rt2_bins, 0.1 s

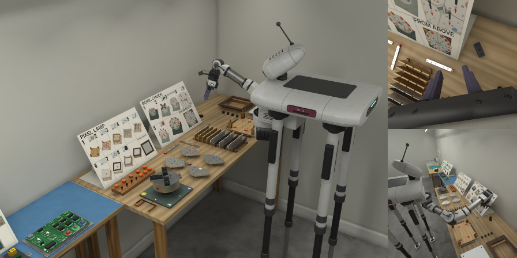R 784 -265 1044, 24 26 -93, 57 -82 -8, 41. Base. Camera -585 1829 2063, 51 -73 -45, -82 -57 -2

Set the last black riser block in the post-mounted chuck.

0 134 112 123 128 124 136 164 128 128 128
